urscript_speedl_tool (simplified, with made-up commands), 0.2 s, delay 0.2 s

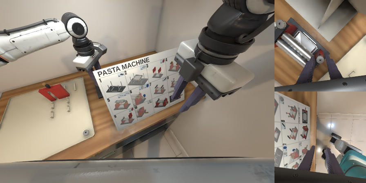R 136 263 158, 0 100 0, 33 0 -94, 37. L -203 377 359, 0 100 0, -22 0 -97, 36. Base. Camera 494, 0 80 61, 100 0 0

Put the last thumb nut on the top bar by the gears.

right: speedl(in_tool([0.000, 0.000, 0.000, 0.00, 0.00, 0.00]), a=5)
right: rq_move(182)
left: speedl(in_tool([0.009, 0.125, -0.069, -0.04, 0.19, 0.26]), a=5)
left: rq_move(191)
set_base([0.000, 0.000, 0.00])
